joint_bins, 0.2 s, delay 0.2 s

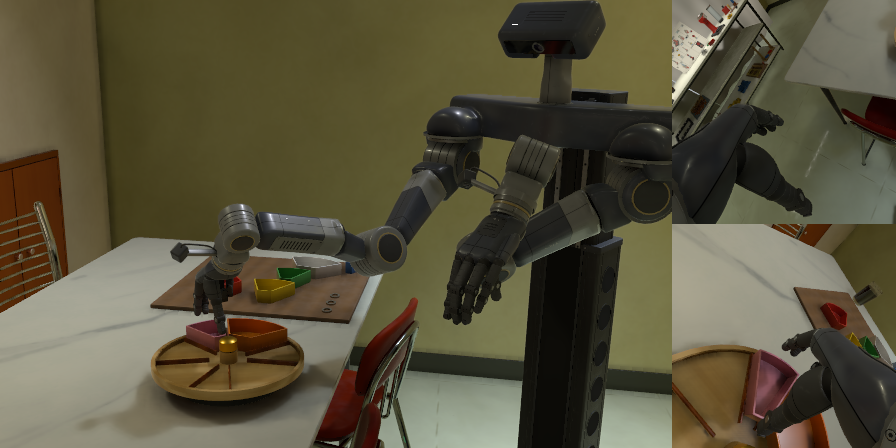R joints -3 64 26 42 -62 -99 83, 608 -386 97, 0 0 -100, -25 -97 0, 96, tips 15 -9 124, 24 102 125, 7 103 125, -10 40 65, -22 39 59. L joints -49 65 48 110 -48 -106 -30, 493 144 243, 0 0 -100, -100 -1 0, 96, tips 15 12 123, 21 -106 124, 4 -106 125, -12 -107 122, -28 -104 102. Torso joints 582. Base. Camera 1372 729 627, -68 -69 -25, -71 70 1

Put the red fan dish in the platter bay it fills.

134 113 132 160 131 134 96 255 128 128 128 128 128 128 128 128 128 128 128 128 128 128 128 128 128 128 128 128 128 128 255 128 128 128 128 128 128 128 128 128 128 128 128 128 128 128 128 128 128 128
